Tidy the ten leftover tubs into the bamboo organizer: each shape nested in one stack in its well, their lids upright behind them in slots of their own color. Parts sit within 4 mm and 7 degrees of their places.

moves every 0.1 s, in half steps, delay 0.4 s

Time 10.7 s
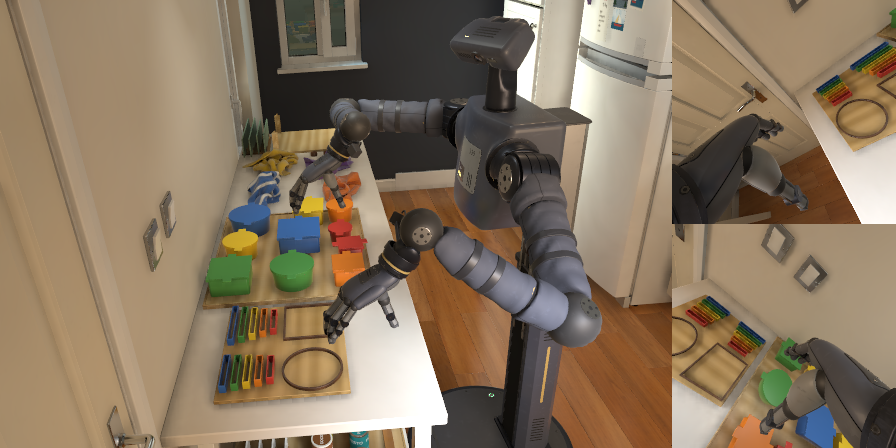C527 R480652575500600500401500489096t515488623i521606624m504606625r487607622l472604602e500617658 L501661462500600500599500512096t515512623i521394624m504394625r487393622l472396602e593655450

R500500500 L500500500
hold
hold
hold
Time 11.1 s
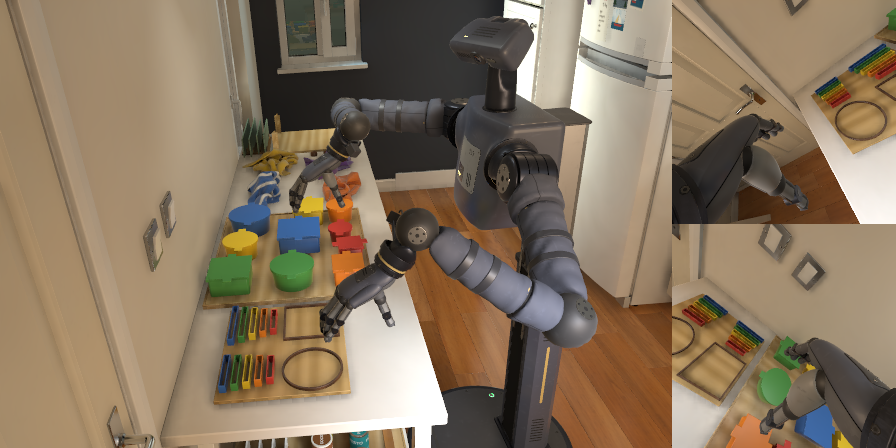C527 R480652576500600500401500489096t515488623i521606624m504606625r487607622l472604602e501617659 L501661462500600500599500511096t515512623i521394624m504394625r487393622l472396602e591655450

hold
Rt500499500i500502499
Rt500492497i500509496m500505498r500502499
Rt498485492i500513493m500514492r500510495l499505497
Rt500480487i500521486m500519487r500514491l499511492
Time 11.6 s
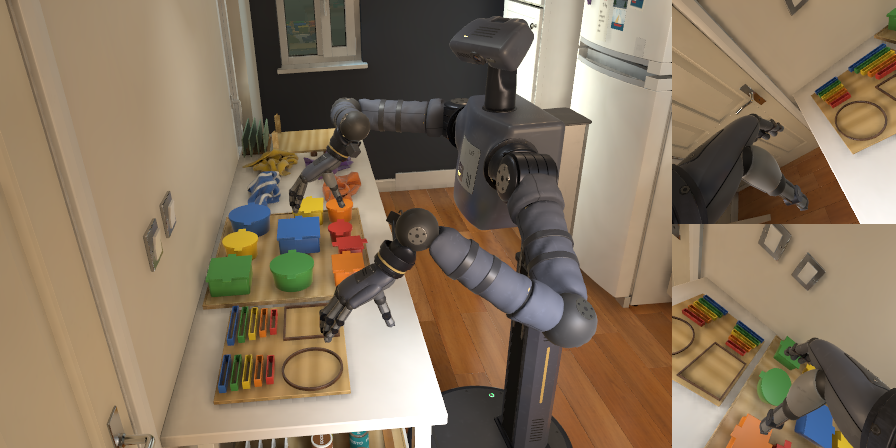C527 R480652576500600500401500489096t515488623i521606624m504606625r487607622l472604602e501617659 L501661462500600500599500511096t515512623i521394624m504394625r487393622l472396602e591655450

Rt502483486i500519485m500518486r500520485l498518484
Rt503490490l499514487
Rt501495495m500506495r500510491
Rt499498498l499505494
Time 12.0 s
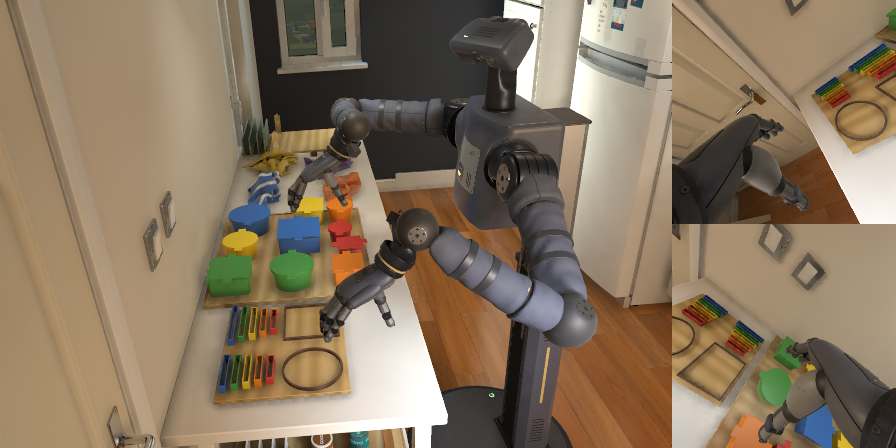C527 R480652576500600500401500489096t514477618i521613621m504615621r487612619l471607601e501617659 L501661462500600500599500511096t515512623i521394624m504394625r487393622l472396602e591655450

Rm500501499
Rr500501500
Li501500500r500511501l500502501
Li502500500m501500500r500542494l502524507
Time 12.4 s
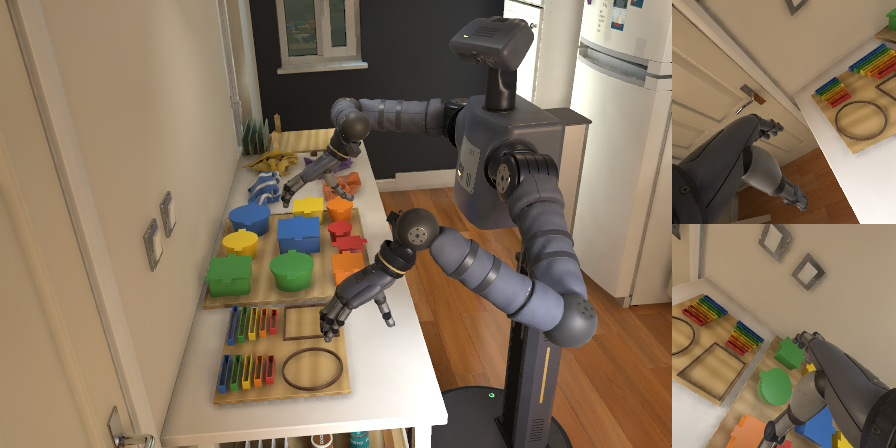C527 R480652576500600500401500489096t516464607i521629608m504630609r487630605l470623587e501617659 L501661462500600500599500511096t515512623i521394624m504394625r487393622l472396602e591655450

Lm502500500r502564467l506554496
Li502500500r503552448l507562468
Lr502524454l504539454
Lr501504475l502512462
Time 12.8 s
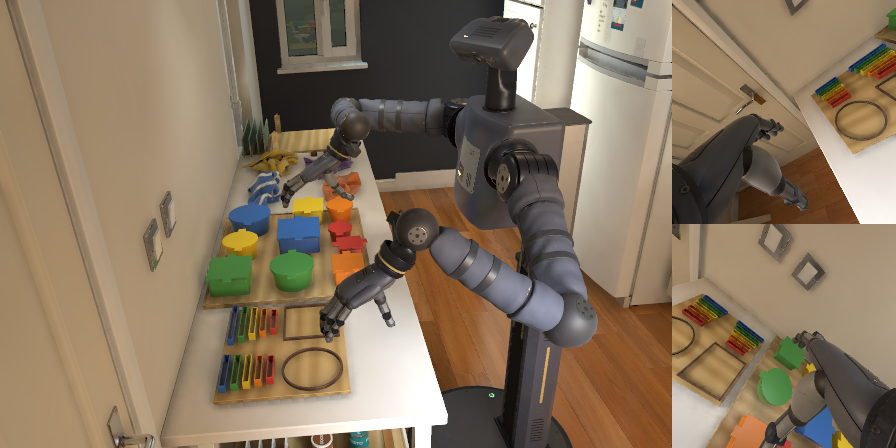C527 R480652576500600500401500489096t515463606i521630607m504630608r487631604l469625583e501617659 L501661462500600500599500511096t515512623i522395624m504394625r487400622l472397603e591655450

hold
Lr500500498
Lr500500498l500500498
R503502497497500497500
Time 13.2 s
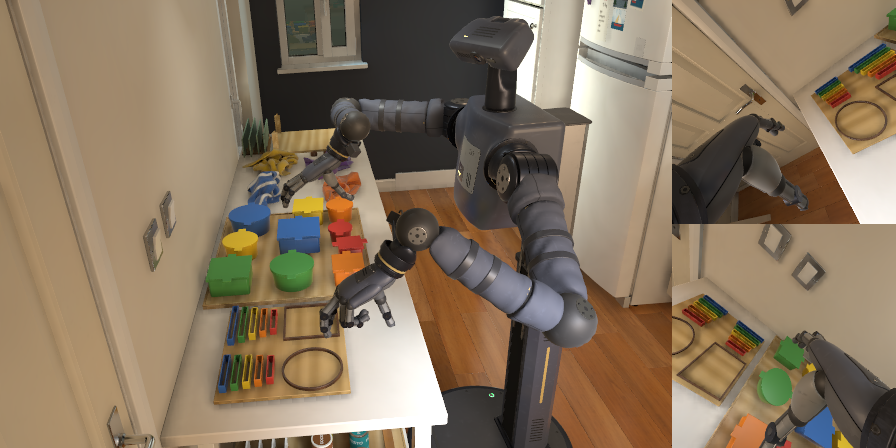C527 R480652576500600500401500489096t515463606i521630607m504630608r487631604l469625583e501617659 L501661462500600500599500511096t515512623i524395624m506394625r490460572l478462570e591655450

R509506493490502492500
R514508486485504488500e502504507
R520510480480506484500e502502511
R526510476473508479500e504506512
R532510471467510473500e504512517
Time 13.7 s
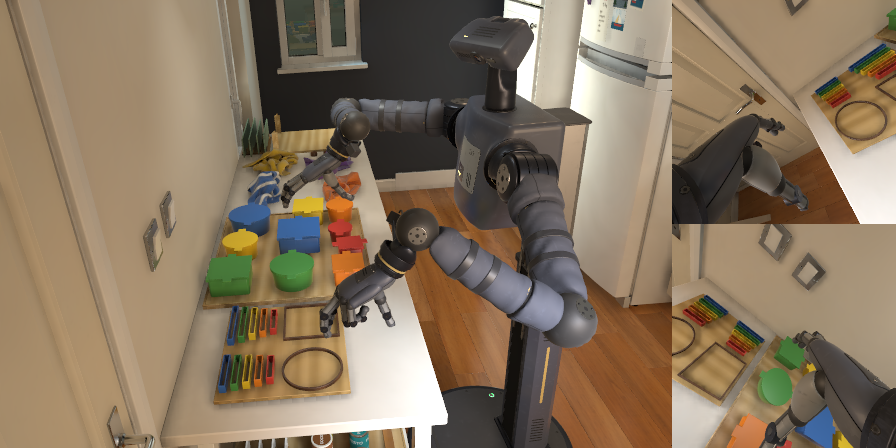C527 R480652576501600499401501489096t515463606i521630607m504630608r487631604l469625583e501617659 L501661462500600500599500511096t515512623i524395624m506394625r490460566l478461560e591655450

R538506467462514465500e506512519
R544500463458518459500e506514517
R549492461455522454500e508514520
R550484459452526446500e509518527
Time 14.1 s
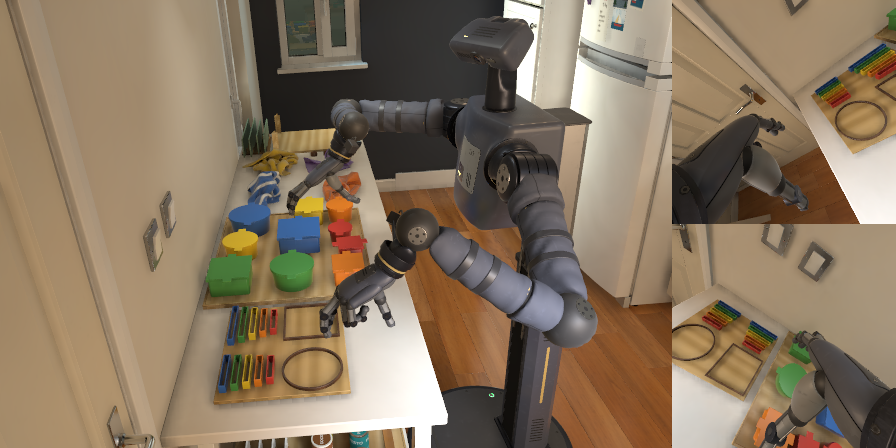C527 R485655571512598484401511493096t515463606i521630607m504630608r487631604l469625583e501619660 L501661462500600500599500511096t515512623i524395624m506394625r490460566l478461560e591655450

R550472459449530436500e511518528
R546456462448534427500e513520528
R539440465448538421500e514520526
R528432472447542412500e516520532
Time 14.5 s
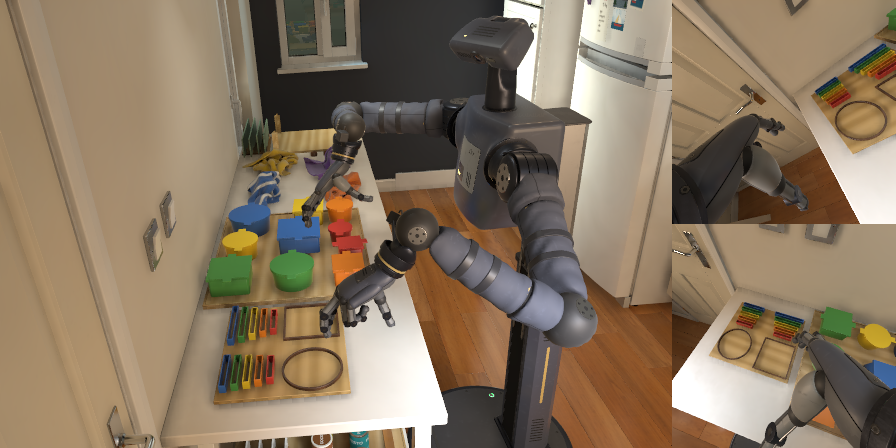C527 R495654562536581453408539498096t515463606i521630607m504630608r487631604l469625583e503621664 L501661462500600500599500511096t515512623i524395624m506394625r490460566l478461560e591655450

R512420479449544402500e517522530
R493412489450546394500e520524533
R474410501450546388500e522522534
R454414515450544383500e522520532
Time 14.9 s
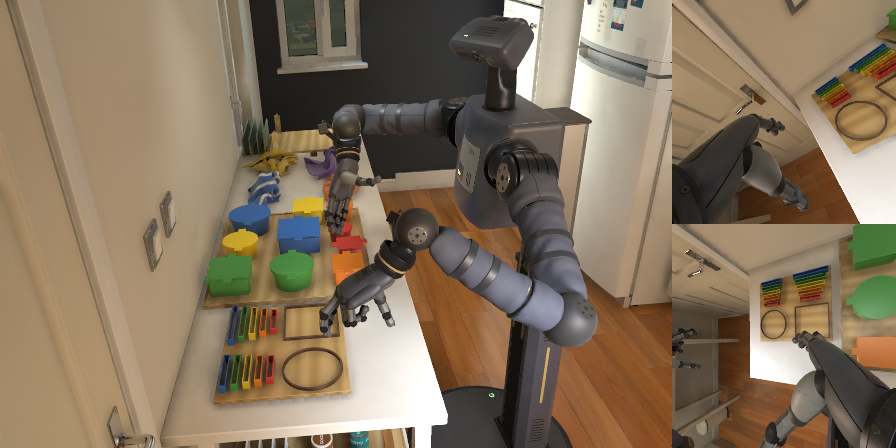C527 R505643551549532419440580495096t515463606i521630607m504630608r487631604l469625583e505625670 L501661462500600500599500511096t515512623i524395624m506394625r490460566l478461560e591655450

R435420531451542379500e524520532
R419434545451542375500e526520533
R408452558448540376500e528516538
R401470570445538377500
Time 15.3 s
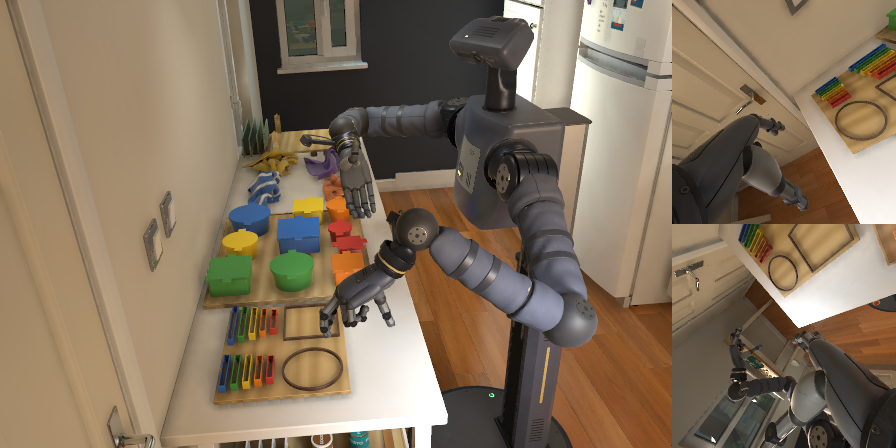C527 R503622548516469406507595470096t515463606i521630607m504630608r487631604l469625583e509630677 L501661462500600500599500511096t515512623i524395624m506394625r490460566l478461560e591655450

R399492582444540381500
R404512592444540385500e532508535
R412530599444542392500e532502535
R425546604443544400500e532500533
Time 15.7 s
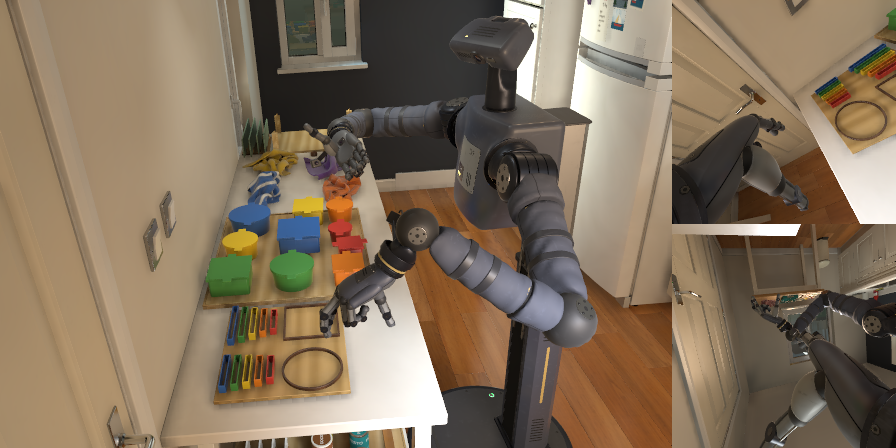C527 R484607558448454428560541431096t515463606i521630607m504630608r487631605l469625583e514633685 L501661462500600500599500511096t515512623i524395624m506394625r490460566l478461560e591655450

R441562606446546405500e533498532
R456572607448550410500e531496531
R473580607450552417500e532496529
R490586607454554423500e533494527
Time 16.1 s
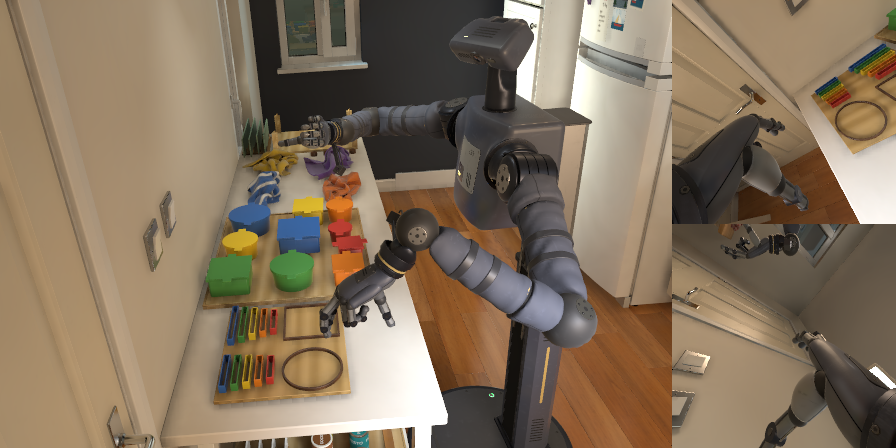C527 R461611578407498462535460416096t515463606i521630607m504630608r487631605l469625583e521634692 L501661462500600500599500511096t515512623i524395624m506394625r490460566l478461560e591655450

R507586603460556430500e531492526
R521586598464558435500e526488522
R533582594468556441500e528492521
R542574588473556445500e525492518
